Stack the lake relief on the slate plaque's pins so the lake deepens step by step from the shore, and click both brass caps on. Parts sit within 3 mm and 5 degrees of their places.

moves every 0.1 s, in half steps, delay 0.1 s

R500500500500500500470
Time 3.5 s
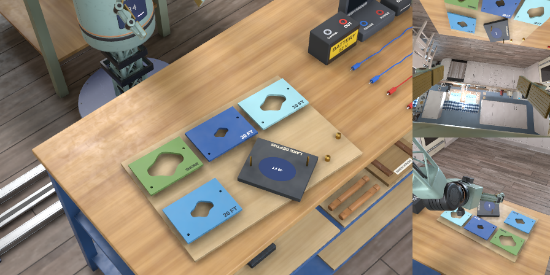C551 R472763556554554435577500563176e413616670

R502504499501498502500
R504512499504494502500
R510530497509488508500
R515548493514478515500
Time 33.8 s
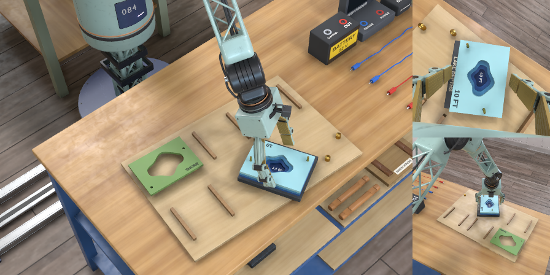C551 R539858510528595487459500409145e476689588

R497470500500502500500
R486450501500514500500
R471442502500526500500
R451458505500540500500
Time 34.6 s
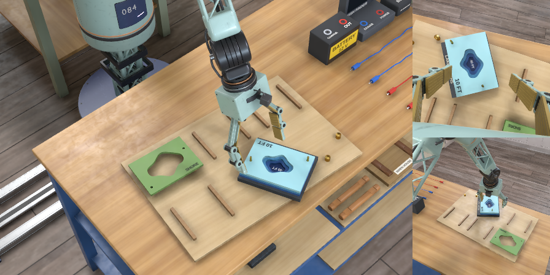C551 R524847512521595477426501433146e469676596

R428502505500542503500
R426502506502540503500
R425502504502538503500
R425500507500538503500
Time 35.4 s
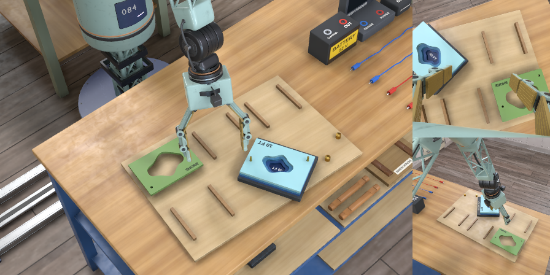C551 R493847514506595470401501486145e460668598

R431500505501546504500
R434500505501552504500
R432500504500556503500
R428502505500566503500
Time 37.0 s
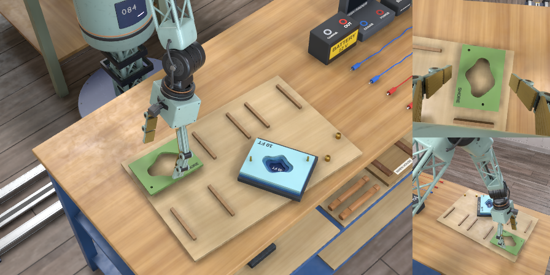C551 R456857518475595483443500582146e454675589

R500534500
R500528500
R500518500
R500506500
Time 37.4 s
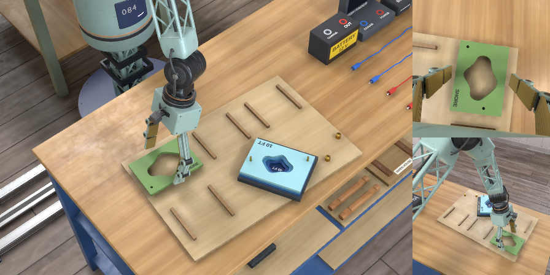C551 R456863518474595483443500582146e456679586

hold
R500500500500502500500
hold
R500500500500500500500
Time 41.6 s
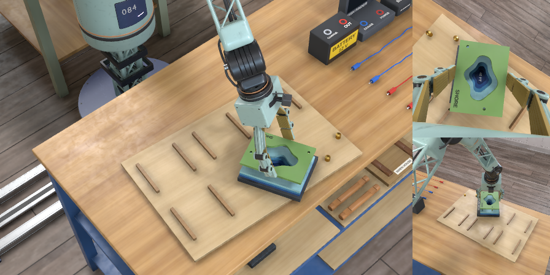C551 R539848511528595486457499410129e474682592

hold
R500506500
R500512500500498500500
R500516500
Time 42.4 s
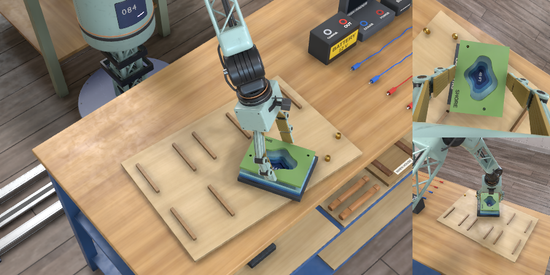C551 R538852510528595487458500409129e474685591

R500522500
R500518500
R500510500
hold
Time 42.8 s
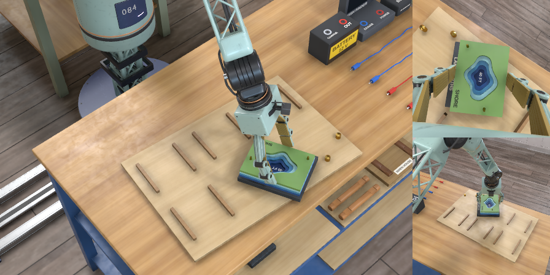C551 R538856510528595487458500409129e475688589

R500502500
hold
hold
R500502500500500500512
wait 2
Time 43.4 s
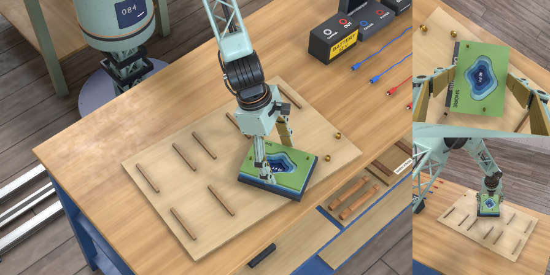C551 R538856510528595487458500409136e475688589

R500500500
R500494500
R500482500
R500472500
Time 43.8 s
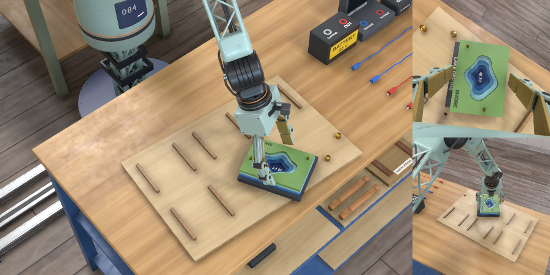C551 R538856510528595487458500409141e475688589

R500470500
R500476500
hold
hold
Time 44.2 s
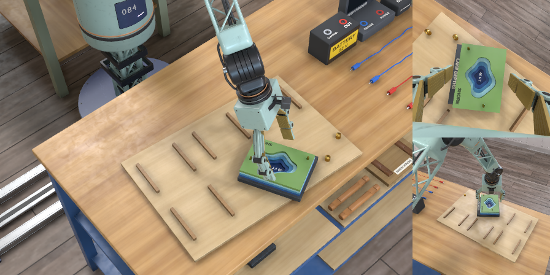C551 R538850510528595487458500409141e474684591

hold
hold
R510484503500498500460
R526472508500496500460
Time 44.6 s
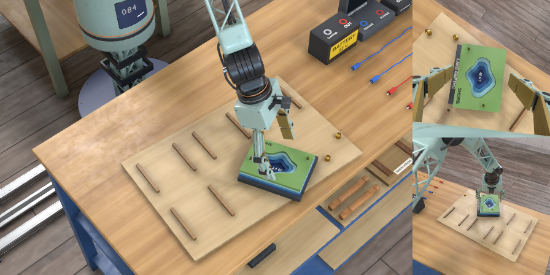C551 R538850511528595487458500409141e474684591

R555464516500490500460
R583470523499486498460
R599496528499482498460
R604520531499482496460
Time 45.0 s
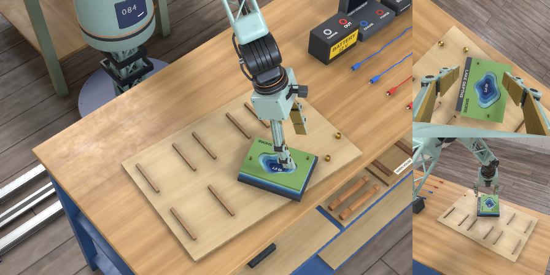C551 R552843514529595489465500406106e478682595

R602550528499482496460
R593558527499484496460
R567548519498488494464
R537530512
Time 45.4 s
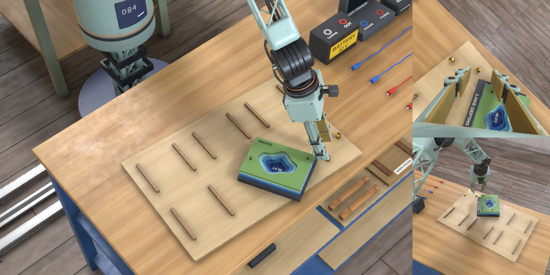C551 R572853520531595493478500403048e491693596

R514510505499498496500
hold
hold
R497498500500500497500
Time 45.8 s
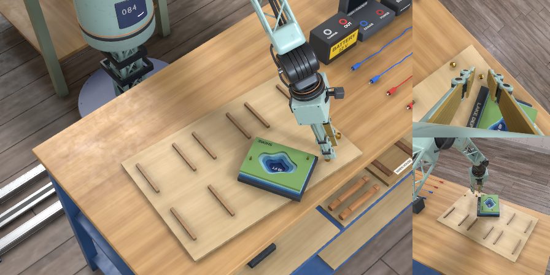C551 R575856521532594493479500402034e494697596

hold
hold
R502512499
R500524497
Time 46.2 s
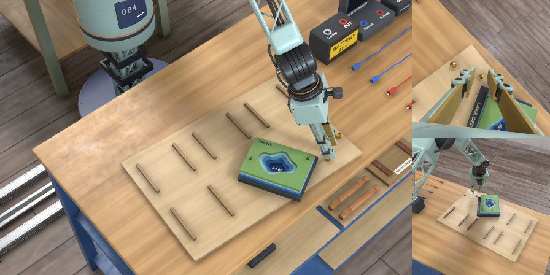C551 R575856521533594493479500402034e493696595

R499536498
R498534501
R500530500
R500520500
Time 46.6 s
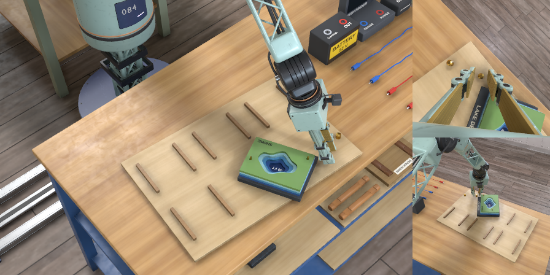C551 R575863521533594493479500402034e494701594

R500508500
hold
hold
hold
R500498500500500500475
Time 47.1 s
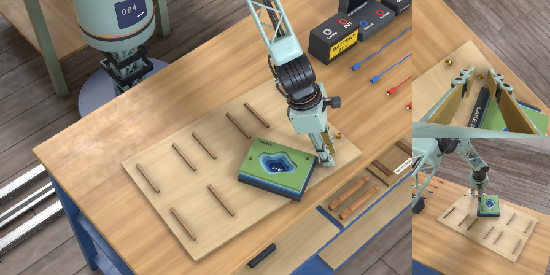C551 R575864521533594493479500402034e495702593

hold
R500500500
hold
hold
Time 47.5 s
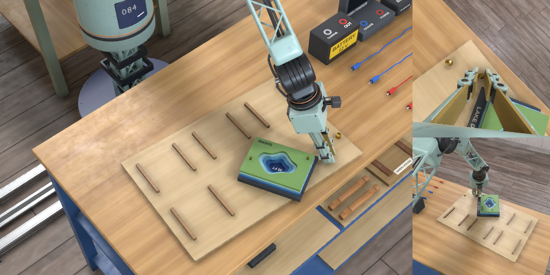C551 R575864521533594493479500402015e495702593

hold
R500498500
R500486500
R496470498
R483442491
R464426482
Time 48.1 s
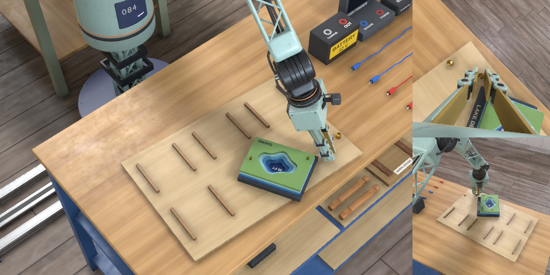C551 R575860520534594493479500402015e494700594

R439430473
R426450466
R440474470
R464492482
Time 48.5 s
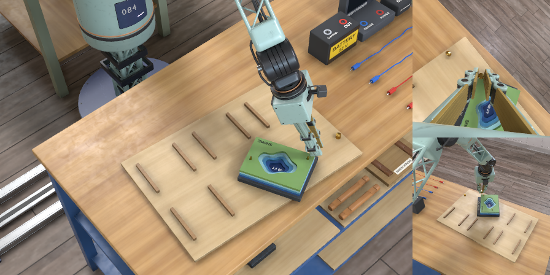C551 R562847514534594493479500402015e485690594

R487502492
R496502498
R499500498498500501500
R500500500
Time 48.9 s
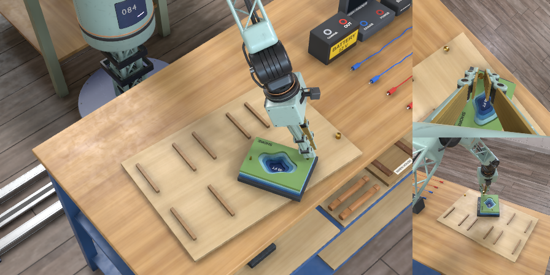C551 R559846513533594493480500402015e482689592

R500502500
R500506500
R502514499
R502514499
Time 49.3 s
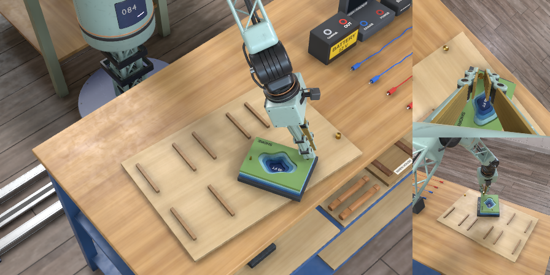C551 R559847513533594493480500402015e482689592

R502512499
R500512500
R500514500
R500512500
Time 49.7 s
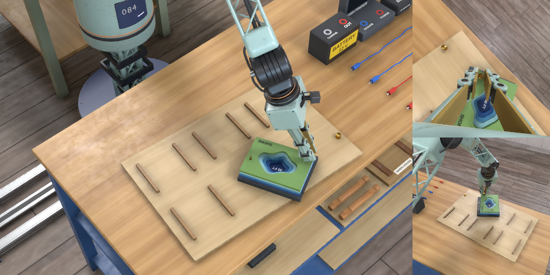C551 R559850513533594493480500402015e483691591

R500508500
hold
hold
R500500500
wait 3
R500500500500500500510
R500500500500500500508
hold
hold
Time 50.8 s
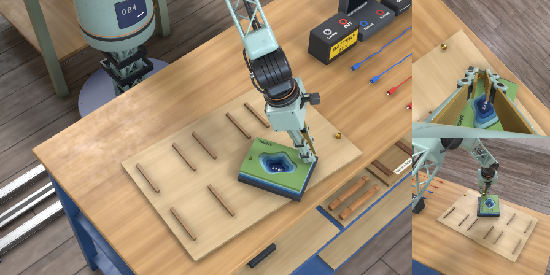C551 R559851513533594493480500402015e483692591

hold
hold
R502498499
R506488498
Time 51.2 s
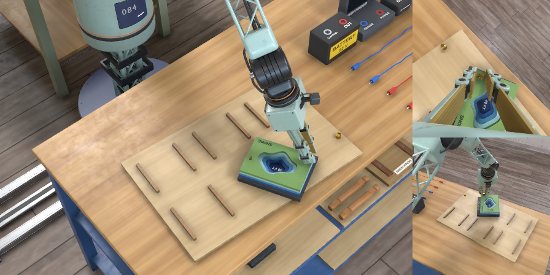C551 R559851513533594493480500402023e483692591

R510480500
R510478500
R507484500
hold
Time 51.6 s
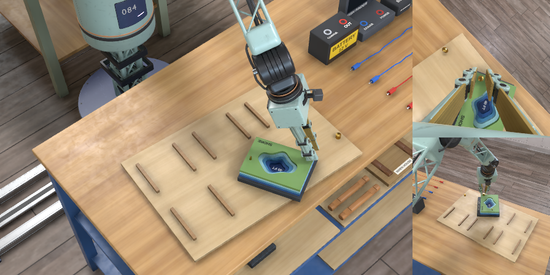C551 R561847513533594493480500402023e483690592

hold
hold
hold
R500500500500500500477
hold
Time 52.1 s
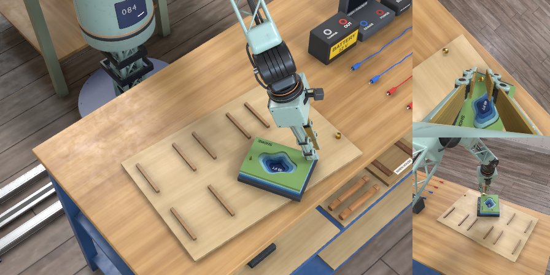C551 R561847513533594493480500402023e483690592

hold
hold
hold
hold
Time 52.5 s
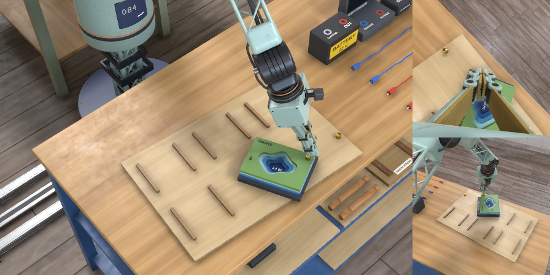C551 R561847513533594493480500402000e483690592

R500502500
R500506500
R502512499
R502520499
R500526500
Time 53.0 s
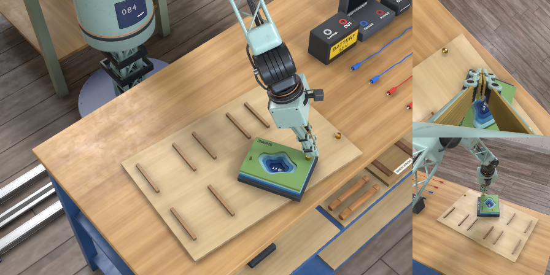C551 R561848512533594493480500402000e483691592

R500536500
R500540500
hold
R501536502
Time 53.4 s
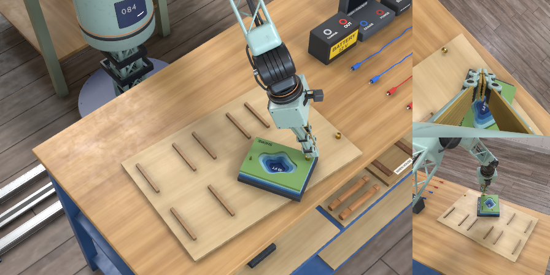C551 R561848513533594493480500402000e484691592

R501526502
R501514502
R500502500
R500494500
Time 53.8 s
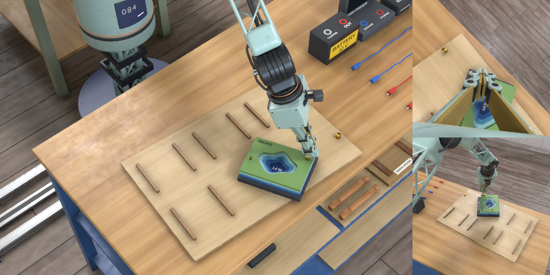C551 R561848513533594493480500402000e483691592

hold
hold
hold
hold
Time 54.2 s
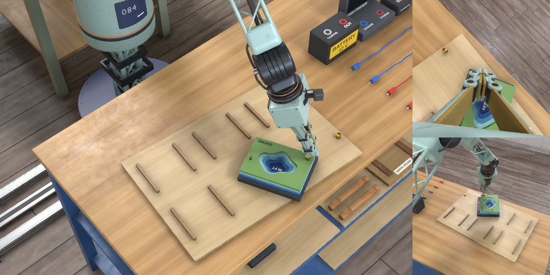C551 R561847512533594493480500402000e483690592

R500498500500500500523
hold
hold
hold
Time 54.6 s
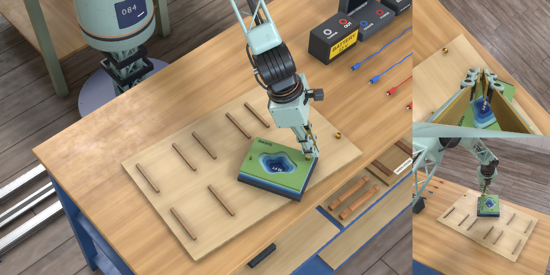C551 R561847513533594493480500402012e483690592

hold
hold
R500504500
R494512502
R490518503
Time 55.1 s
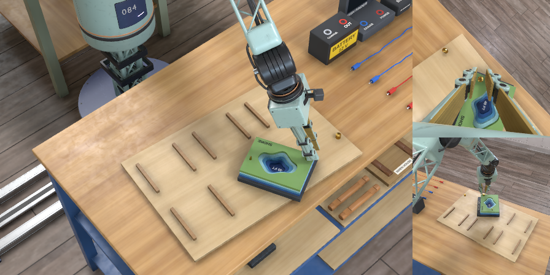C551 R561847513533594493480500402023e483690592

R490518500
R494512499
hold
hold
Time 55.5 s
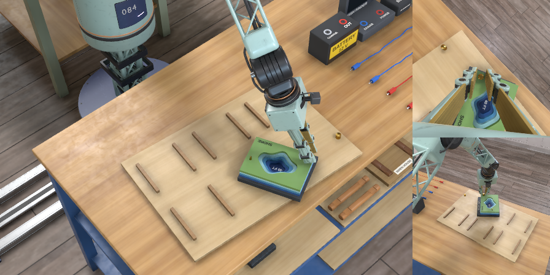C551 R559851513533594493480500402023e483692591

hold
hold
R500500500500500500486
hold
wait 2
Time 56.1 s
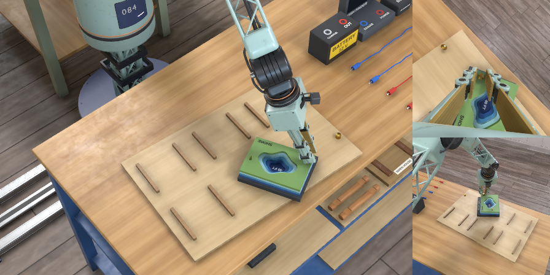C551 R559851513533594493480500402022e483692591

hold
hold
hold
R500496500
hold
hold
R500500500
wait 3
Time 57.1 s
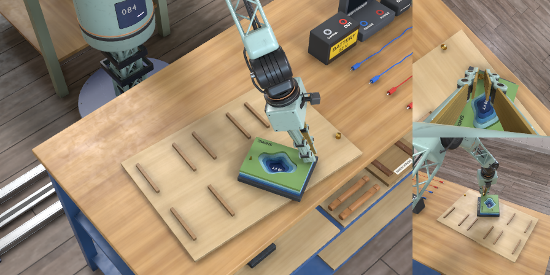C551 R559851513533594493480500402015e483692591

R500500500500500500519
hold
hold
hold
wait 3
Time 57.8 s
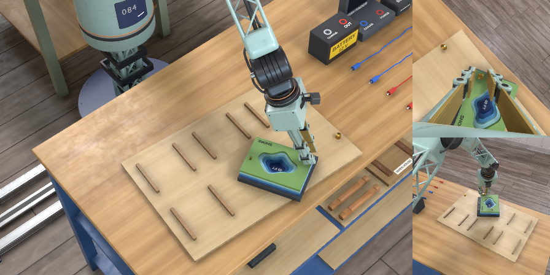C551 R559851513533594493480500402034e483692591

hold
R500496500
R500484500
R500472503
R504470505
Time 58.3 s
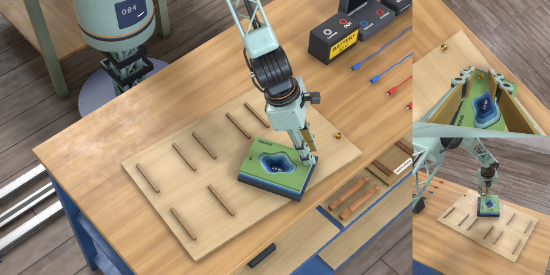C551 R559850513533594493480500402034e483691592

R512480513500504500500
R535490536500514500500
R556498560500522500500
R573506580498526501500
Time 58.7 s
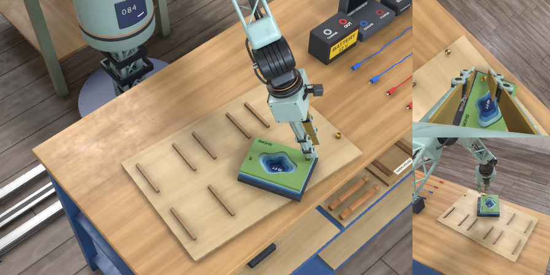C551 R562845516533594492475500403034e484687595

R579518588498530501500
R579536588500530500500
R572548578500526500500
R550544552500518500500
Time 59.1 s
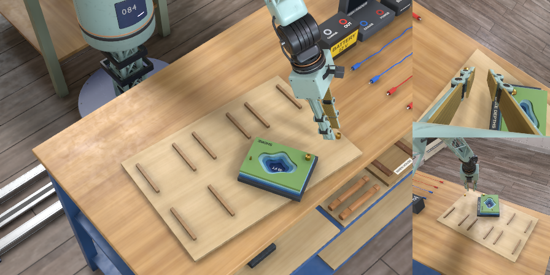C551 R579849534531594484455500411034e497685608

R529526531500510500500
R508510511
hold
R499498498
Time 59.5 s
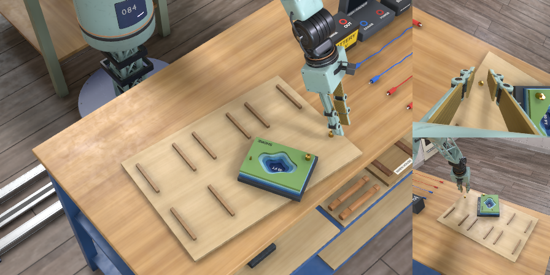C551 R586856542528594481447499415034e505688612

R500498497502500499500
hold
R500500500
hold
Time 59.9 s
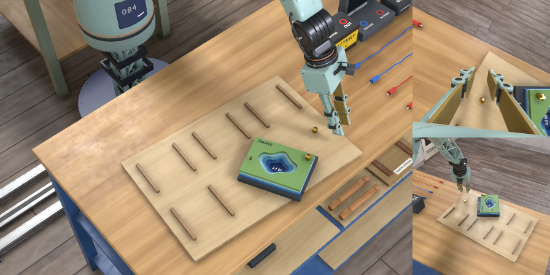C551 R586855541529594482447500415034e504688612

R496500501
R484500505500504500500
R465500514500510500500
R435498524500520500500
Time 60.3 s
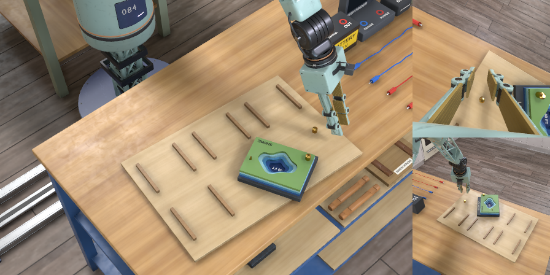C551 R585855542529594482446500416034e504688612

R422500529500524500500
R435500524500518500500
R464502515501510502500
R485502507502504503500
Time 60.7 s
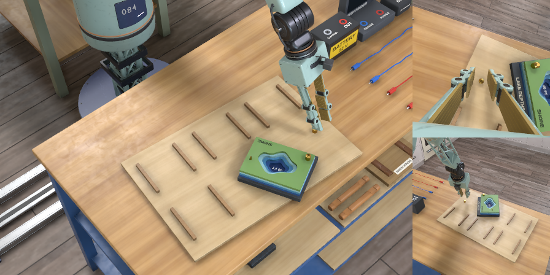C551 R571855547527593477435500424034e499680615

hold
hold
hold
R500512500
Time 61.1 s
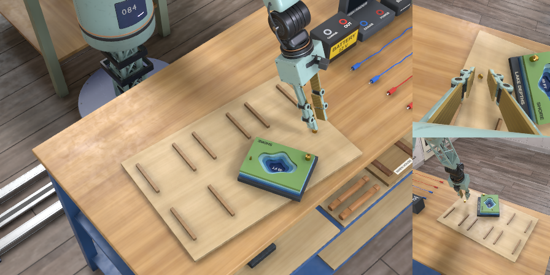C551 R569855548526594477434500425034e499679615

R500524500
R500536500
R498536501
R498530501
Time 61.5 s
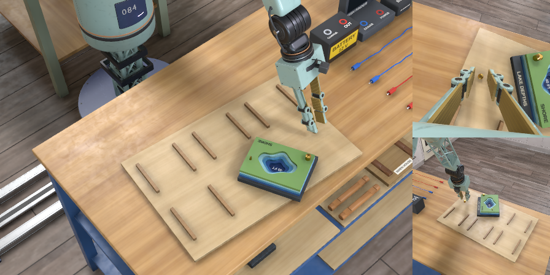C551 R569860548526594477434500425034e500682613

R500518500
R500506500
R500504500
hold
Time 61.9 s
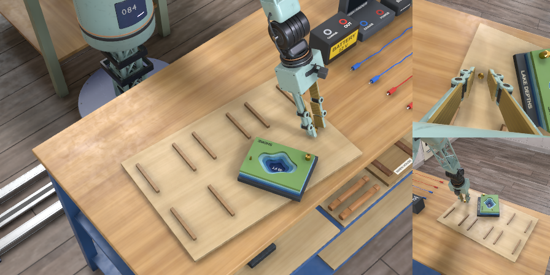C551 R569864548526594477434500425034e502685612

hold
R500500500501500502474
hold
hold
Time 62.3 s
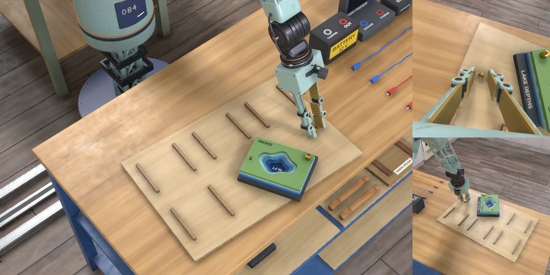C551 R569864548525594478434500425034e502685612

hold
hold
hold
hold
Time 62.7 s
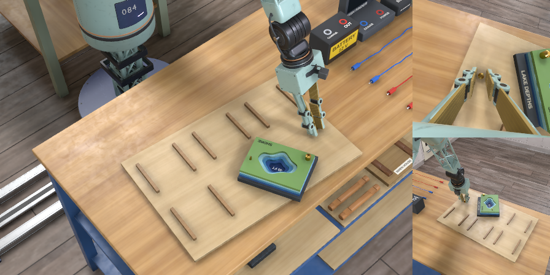C551 R569864548525594478434500425017e502686612

hold
R500498500
R500486500
R497468500
R486442491
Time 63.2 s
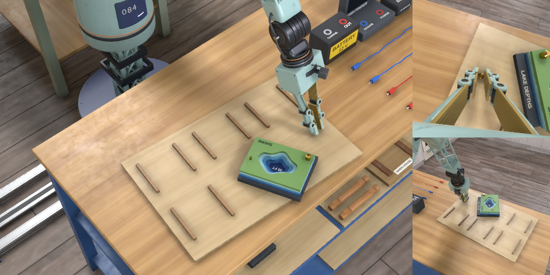C551 R569863548525594478434500425015e502685612

R470424480
R445430464
R427448450
R416474443
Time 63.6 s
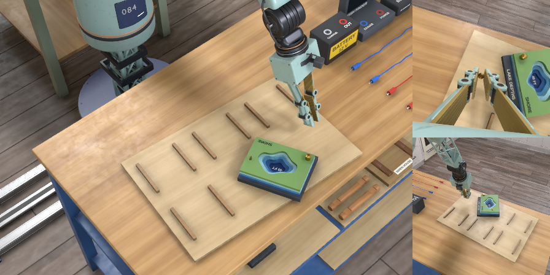C551 R563850544525594477434500425015e493675614

R414490443500502500500
R414502443
R411502442
R411498442
